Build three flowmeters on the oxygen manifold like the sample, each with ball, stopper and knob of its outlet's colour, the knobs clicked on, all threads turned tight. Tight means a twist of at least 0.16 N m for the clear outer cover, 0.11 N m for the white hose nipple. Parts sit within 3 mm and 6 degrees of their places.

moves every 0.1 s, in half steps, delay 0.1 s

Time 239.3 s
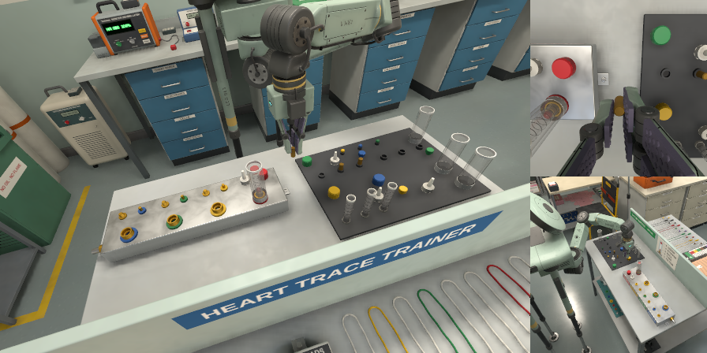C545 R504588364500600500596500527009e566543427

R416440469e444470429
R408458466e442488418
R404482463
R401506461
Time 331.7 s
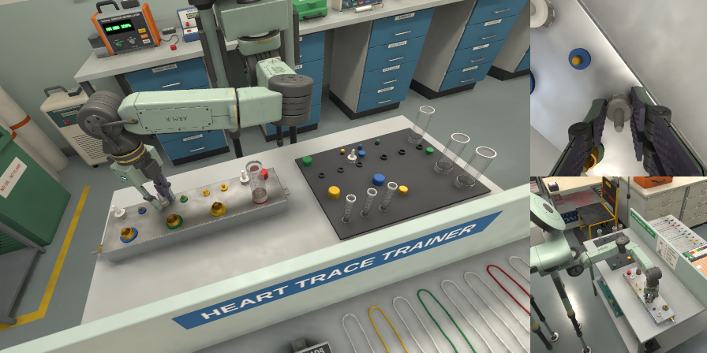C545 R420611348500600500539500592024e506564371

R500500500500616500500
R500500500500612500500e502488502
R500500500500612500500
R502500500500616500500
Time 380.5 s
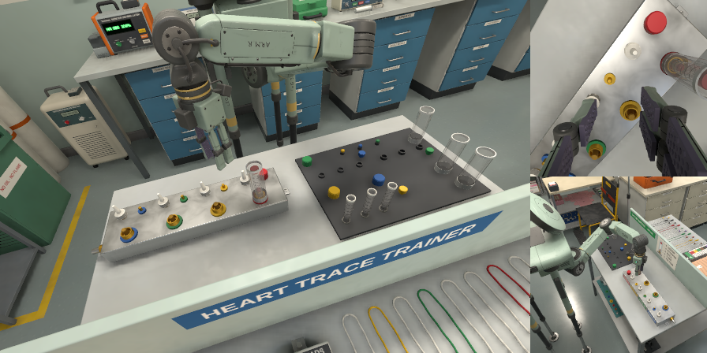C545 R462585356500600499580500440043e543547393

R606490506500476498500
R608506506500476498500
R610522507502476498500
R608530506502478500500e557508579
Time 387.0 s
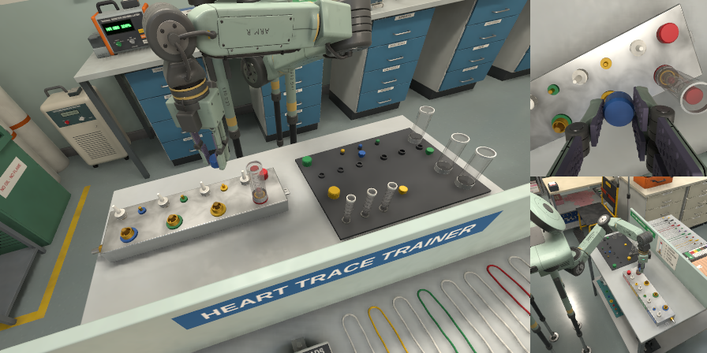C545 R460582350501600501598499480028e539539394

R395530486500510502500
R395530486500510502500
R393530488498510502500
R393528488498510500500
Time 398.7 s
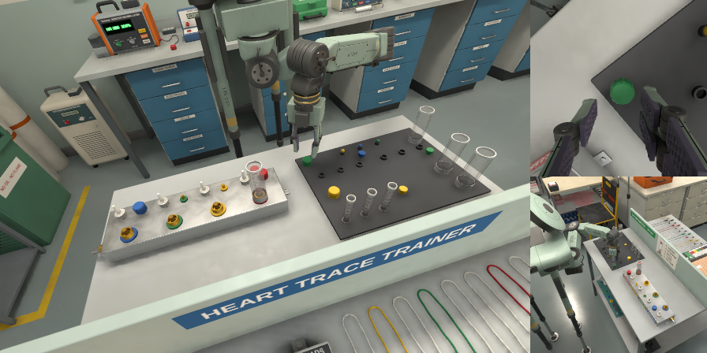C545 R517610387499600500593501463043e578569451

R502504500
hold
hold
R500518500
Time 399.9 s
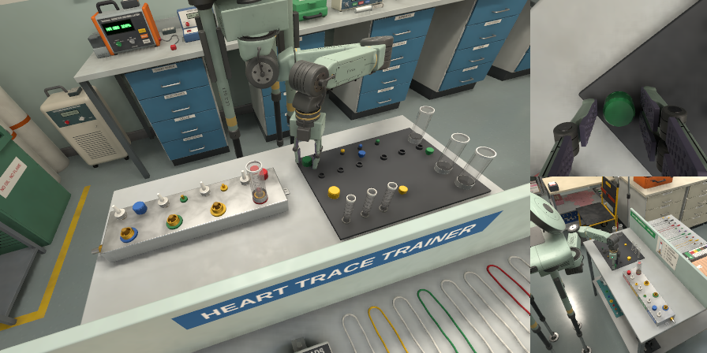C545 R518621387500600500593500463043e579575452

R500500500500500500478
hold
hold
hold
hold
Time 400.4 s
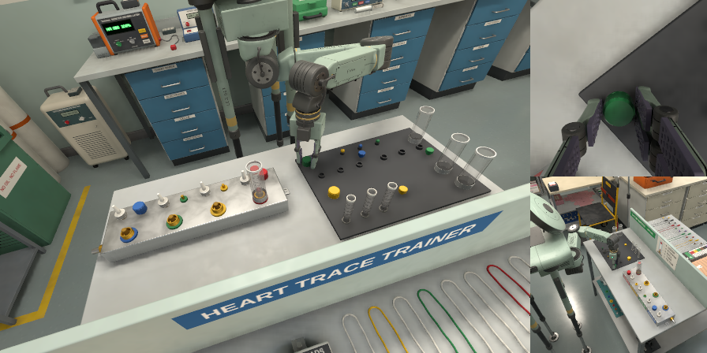C545 R518621387500600500593500463029e579575452

hold
hold
hold
R500500500500500500490
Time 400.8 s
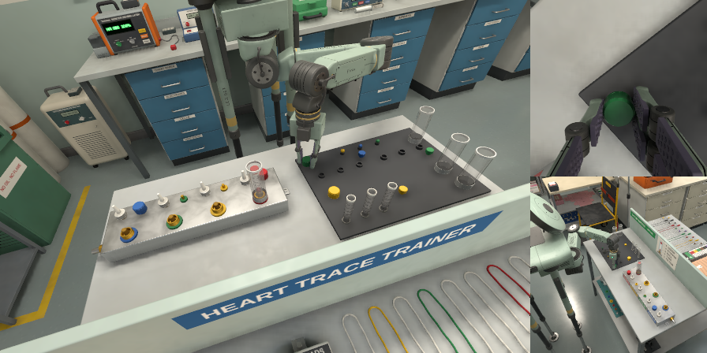C545 R518621387500600500593500463028e579575452

hold
hold
hold
hold
R496490499
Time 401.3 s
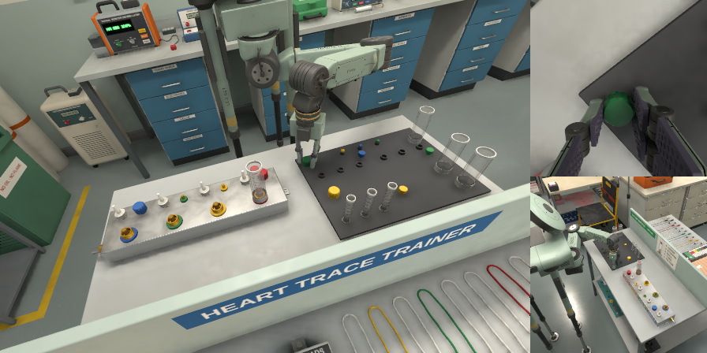C545 R518621387500600500593500463028e579575452

R488478496
R470462487
R451452478
R432450471
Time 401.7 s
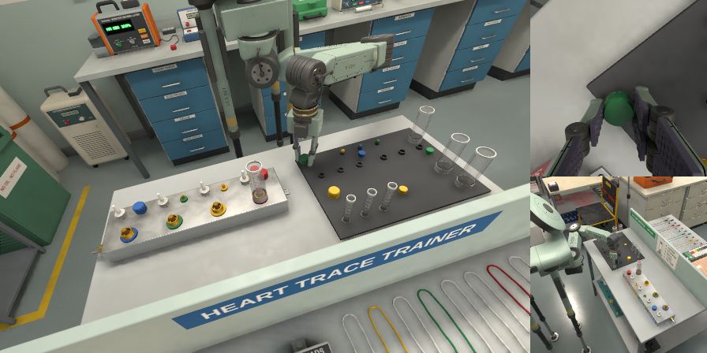C545 R515617386500600500593500463028e578572449

R418450467
R412450464
R411450462
R409454462500502500500
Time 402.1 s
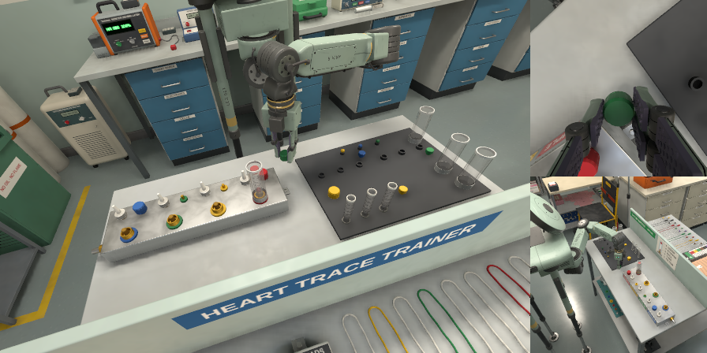C545 R499606379500600500593500463028e573562429

R411460462e440448414
R407468461
R407478461
R403488459
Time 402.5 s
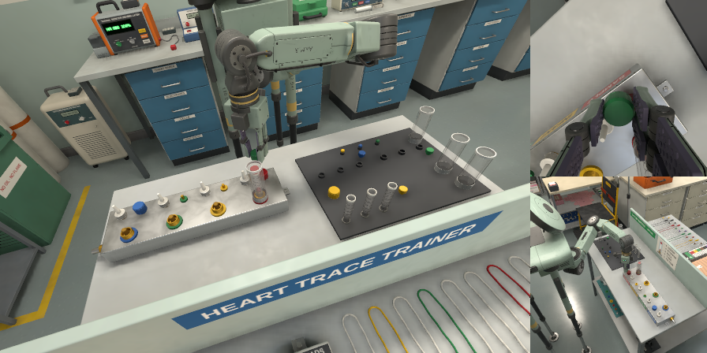C545 R480597371501600500592499462028e560551410

R401496459
R401500459
R401502457498502502500
R403504459
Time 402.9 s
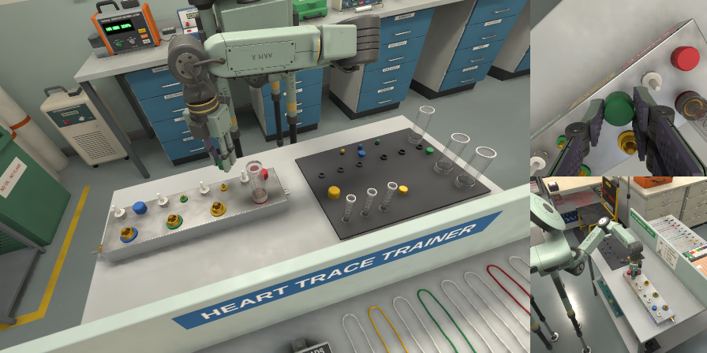C545 R459596362501600501592500462028e543547393

R405506459
R413512462
R430516469
R451518478
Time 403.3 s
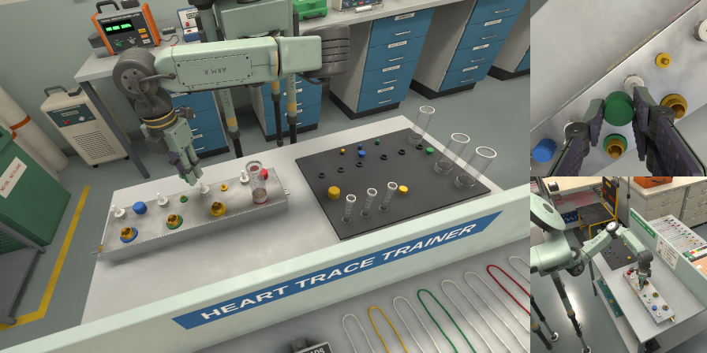C545 R441597355501600500592500461028e525546382

R476516488
R491510495
R498504498
hold
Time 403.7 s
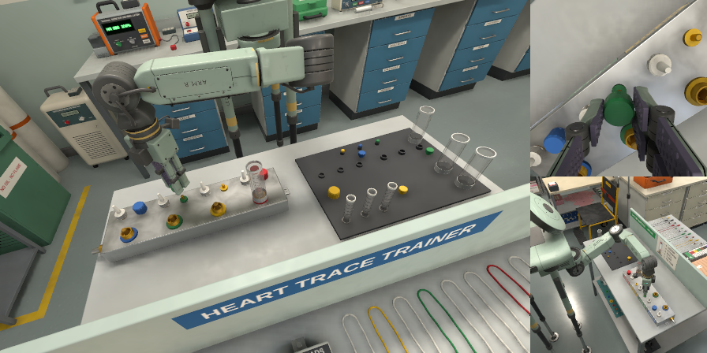C545 R432600351500600500592500461028e518547379

hold
R502524498
R502546498e505514497
R502542498
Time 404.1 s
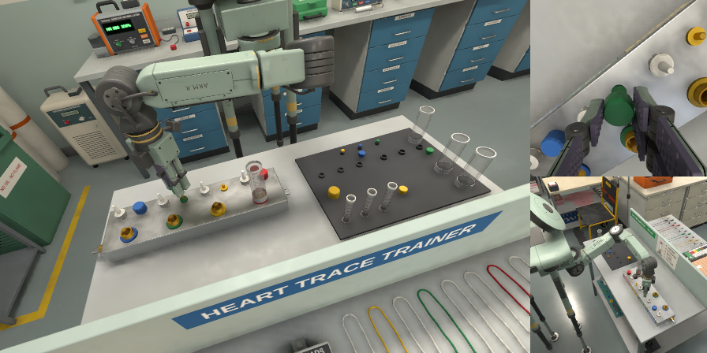C545 R432603351500600500592500461028e518548378

R502524500
R500512502
R500512500
R500512500
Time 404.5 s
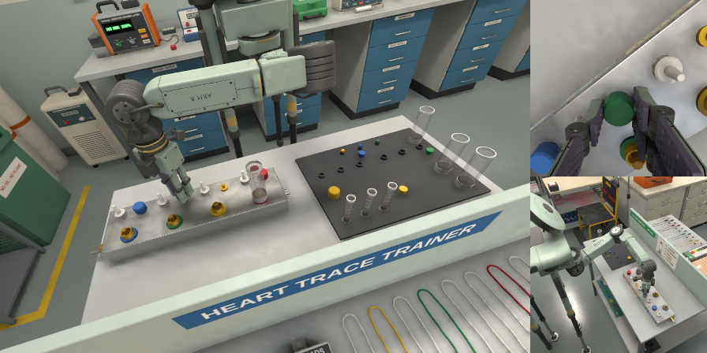C545 R432608351500600500592500461028e519550378

R500510500
R500512500
R500512500
R500518500
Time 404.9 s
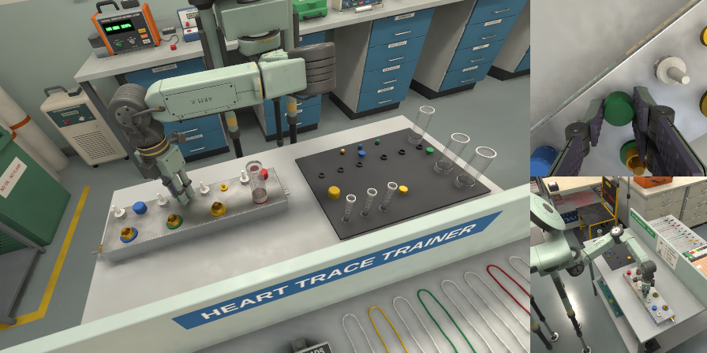C545 R432610351500600500592500461028e519551378

R500522500
R500528500
R502532500
R502536500
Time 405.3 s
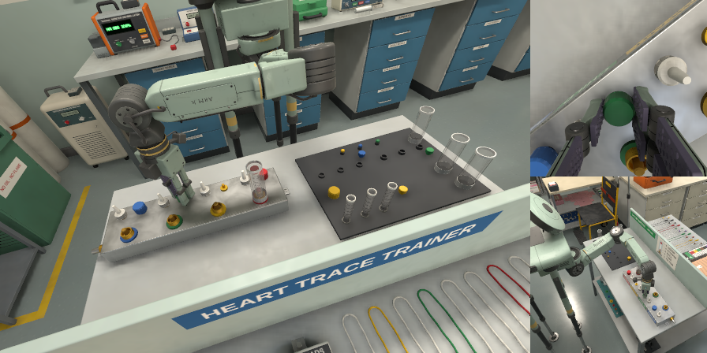C545 R432610351500600499592500461028e519552377

R502540500
R502540498
R500530498
R500510500
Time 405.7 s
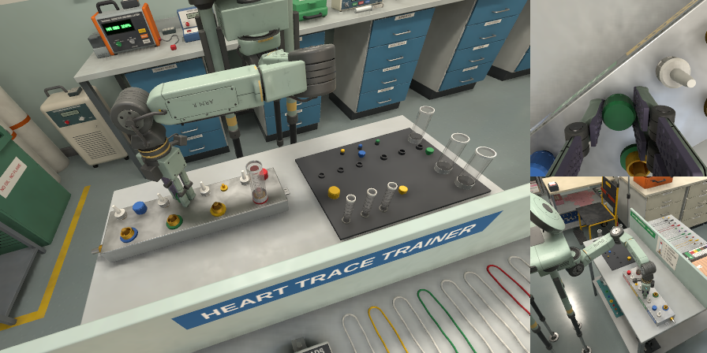C545 R432612351500600499592500461028e519552377

R500492500
R502490500
R500488500
hold
hold
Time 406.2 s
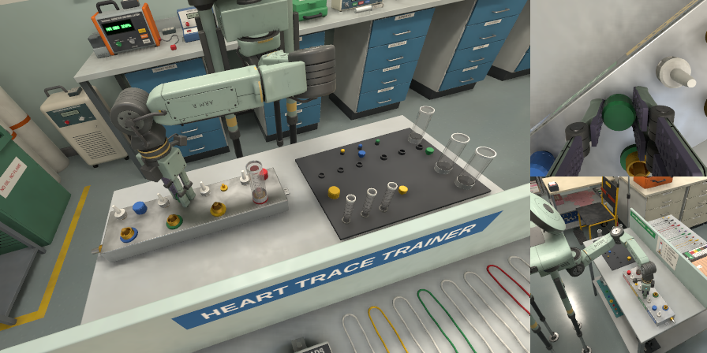C545 R432612351500600500592500461028e519552377

R500492500
R500494500
R502496500
hold
hold
R500496500500500500511
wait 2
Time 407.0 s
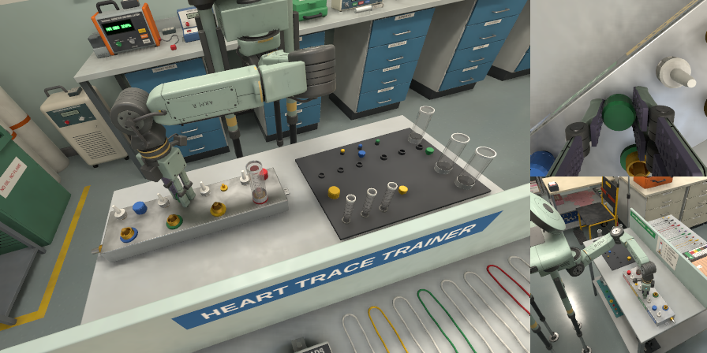C545 R432612351500600499592500461029e519552377

R500496500
hold
hold
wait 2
R502486500
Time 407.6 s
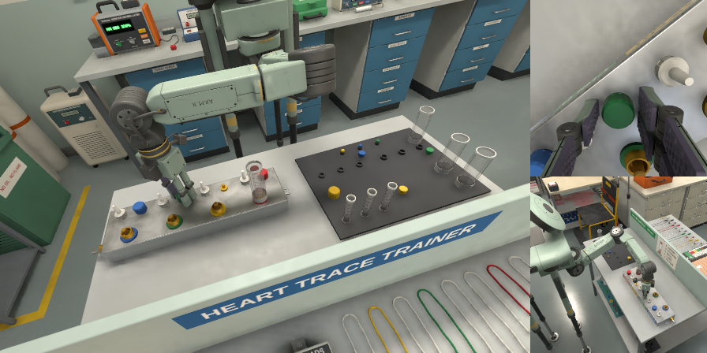C545 R432611351500600499592500461039e519552377

R504468501
R510442500
R520428501502500500504
R544422503502498500500
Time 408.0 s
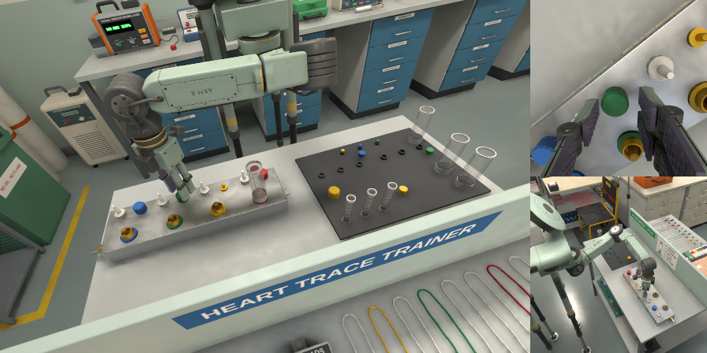C545 R434603351500600499592500461039e520549379

R566428502500496500500
R585438503500494500500
R594446504500494498500
R599452503500494498500
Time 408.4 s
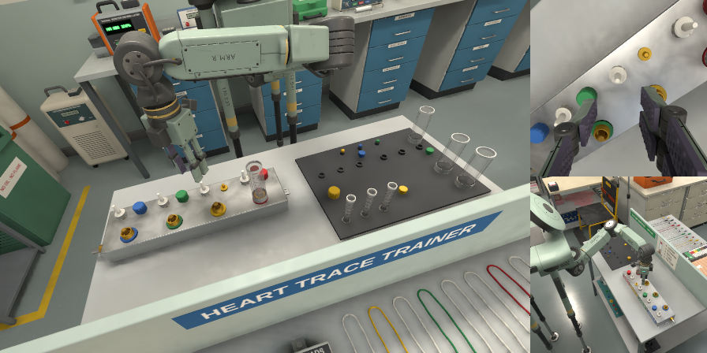C545 R448588351499600500593501464043e529544385

R601454503500494498500
R605464502502494500500e564492556
R607474504502494500500e564498558
R611484503500494498500
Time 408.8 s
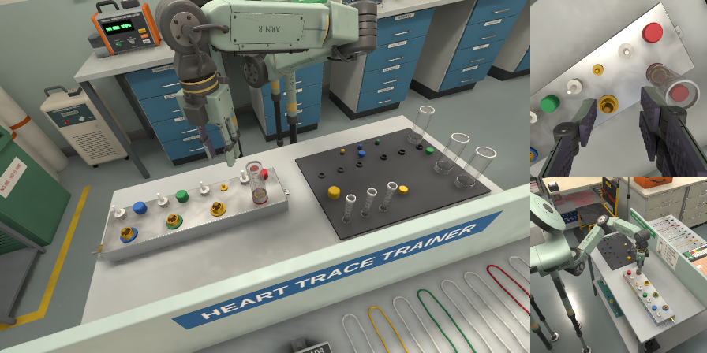C545 R470580352499600500595501468043e543541396

R611492503500494498500
R607504502500494498500
R603514504500494498500
R599532503500494500500
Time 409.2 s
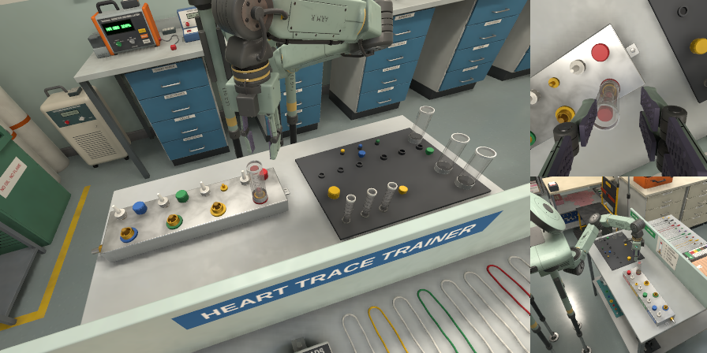C545 R493579353500600500596500472043e556545408

R593550502500494500500
R587564503502494498500e540520559
R583570503500494498500e533506564
R585572503500494498500e532518557
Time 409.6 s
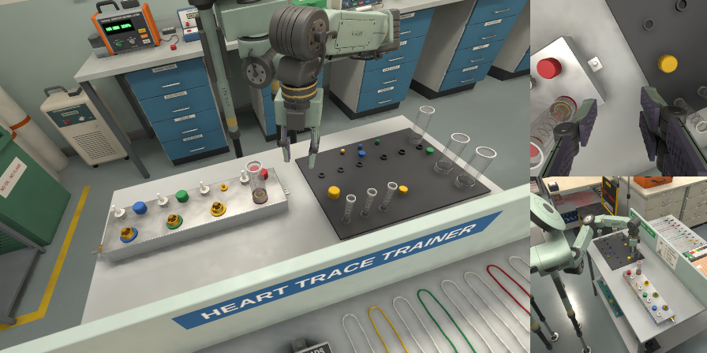C545 R512590353500600500597500476043e566552420

R585576503500494500500
R572574503500496500500
R558568503
R540552502500498498500
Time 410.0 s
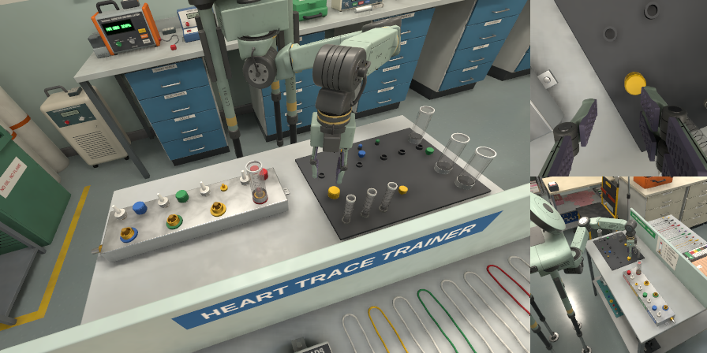C545 R528605354499600500598501480043e572558430

R522536499
R508518499
hold
hold
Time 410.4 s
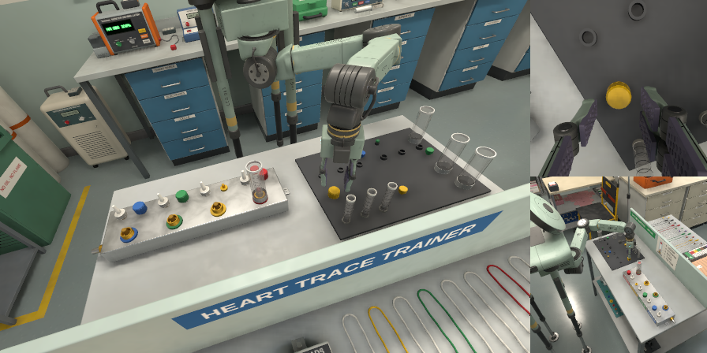C545 R532612354500600500598500480043e574563433

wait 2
R500518500
R500534502
R500542502
R500534500
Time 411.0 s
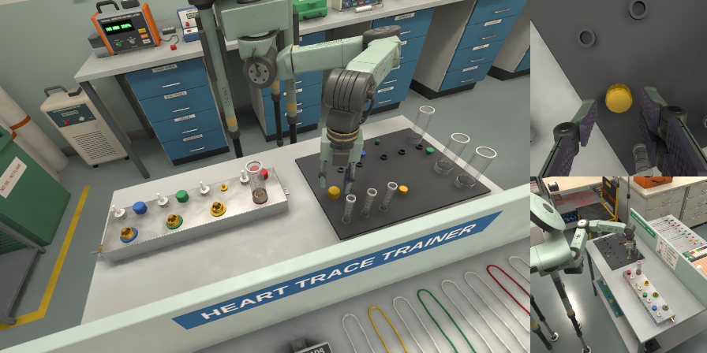C545 R532615354500600501598500480043e574564433

R500526500
R500516500
hold
hold
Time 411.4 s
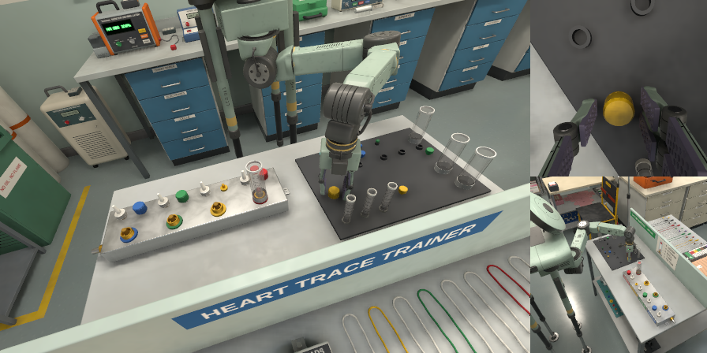C545 R532621354500600500598500480043e575567433

R500500500500500500478
hold
hold
hold
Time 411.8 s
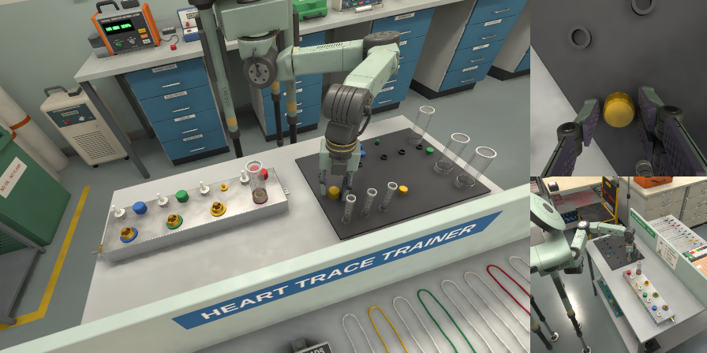C545 R532621354500600500598500480039e575567433

hold
hold
hold
hold
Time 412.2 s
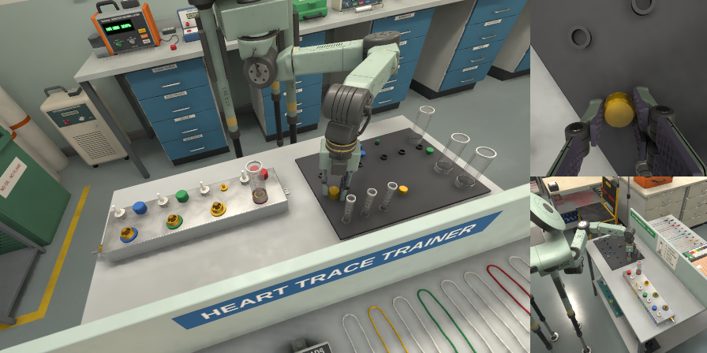C545 R532621354500600500598500480028e575567433

R500500500500500500490
hold
hold
hold
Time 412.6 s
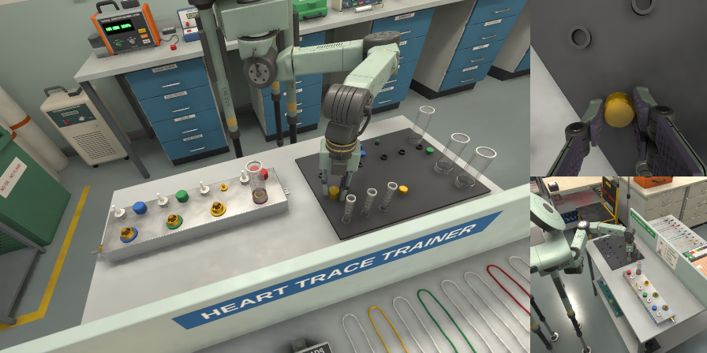C545 R532621354500600500598500480028e575567433

hold
R496488499
R488472500
R469452501498502500500
R453436503500504500500
R437426504500506500500
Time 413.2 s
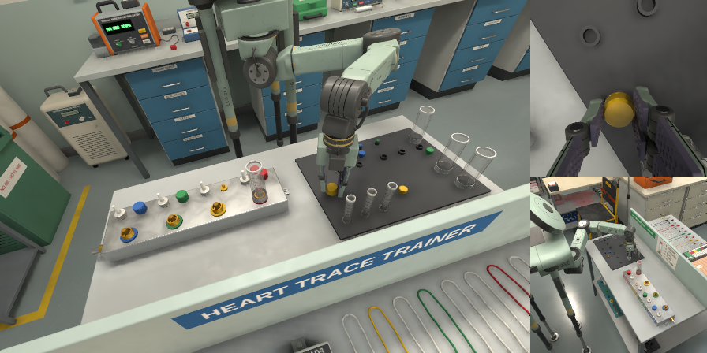C545 R529616354500600500598500480028e574565432

R427422503500508500500
R422420504500508500500
R422420504502508502500
R422420504502506502500
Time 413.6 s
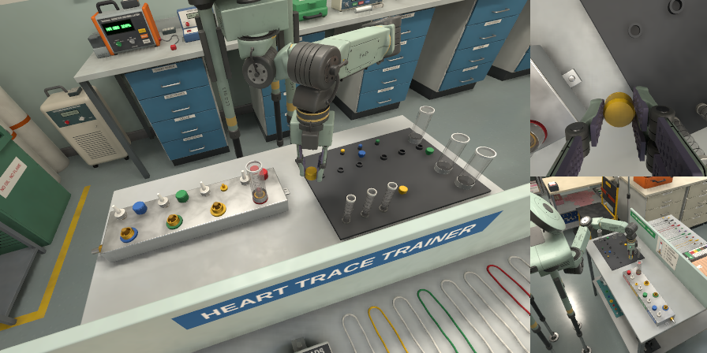C545 R515600355501600499597499475028e570555425

R422424504500506500500
R420428504500508500500
R418438506500508500500e455454461
R410454504502508502500e450458456
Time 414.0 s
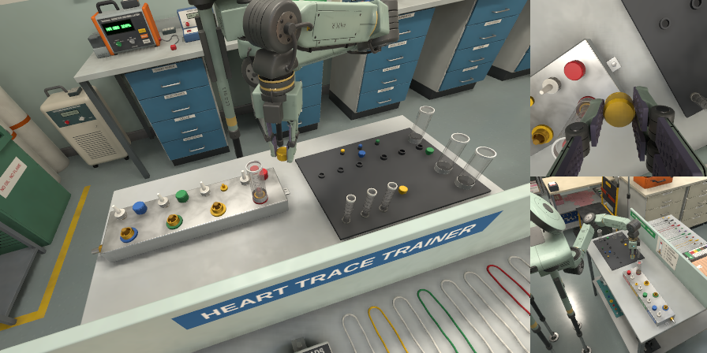C545 R500585356501600499596499471028e562545416

R404474506500508500500
R404502504500510500500
R406526504500510502500
R417552503500508502500
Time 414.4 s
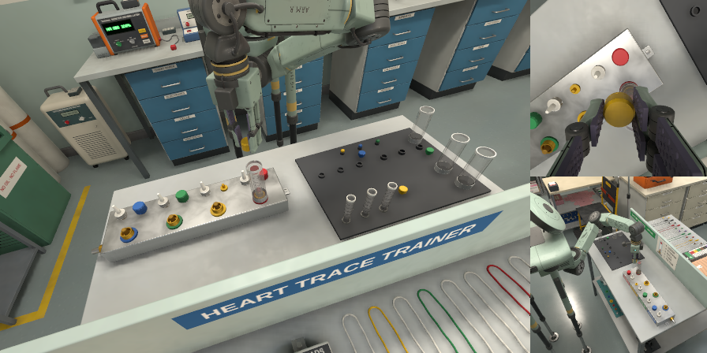C545 R479577357501600500593499464028e551538406

R428570505500506502500
R441580503500506502500
R453578501e479522468
R469562501
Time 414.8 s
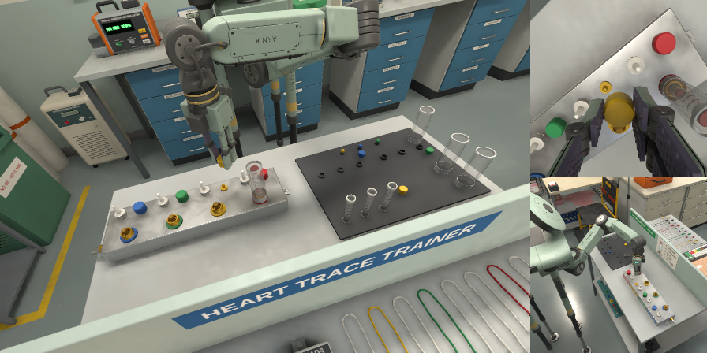C545 R463591358500600500591500459028e544542397

R484538502500502500500
R494520501
hold
hold
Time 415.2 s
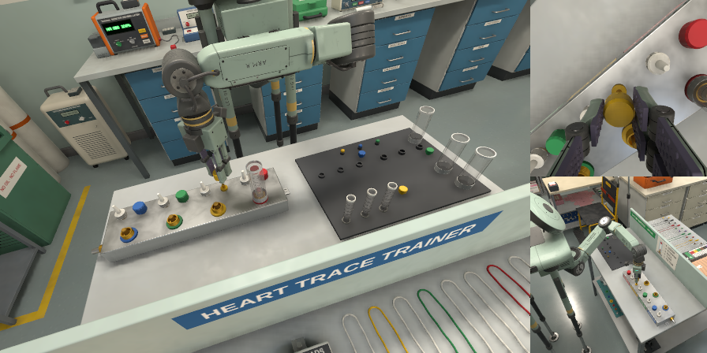C545 R459600358500600500591500458028e542544393

hold
R502522500
R502544500
R500542500
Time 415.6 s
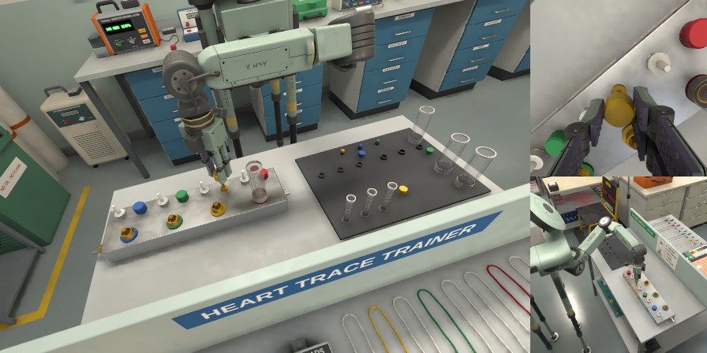C545 R459600358500600500591500458028e542545393

R500522500
R500512500
R500512500
R500512500
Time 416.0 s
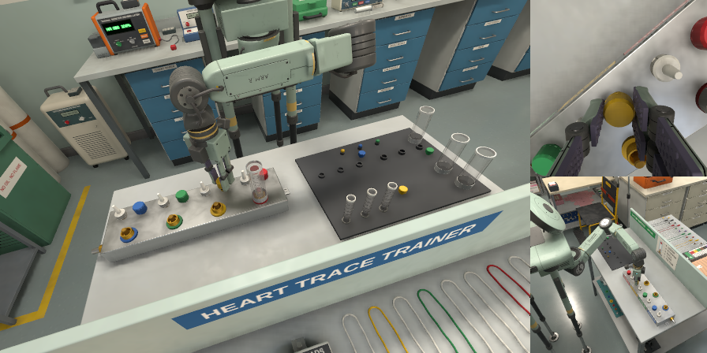C545 R459608358500600500591500458028e543548392

R500512500
R500512500
R500512500
R500518500
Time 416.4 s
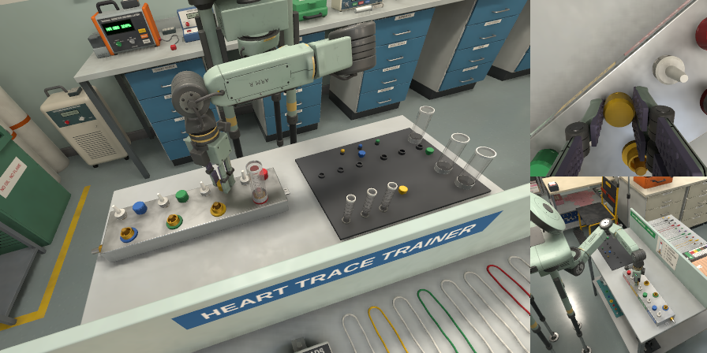C545 R459610358500600500591500458028e543549392

R500522500500500500500
R500528500
R500532500
R500538500
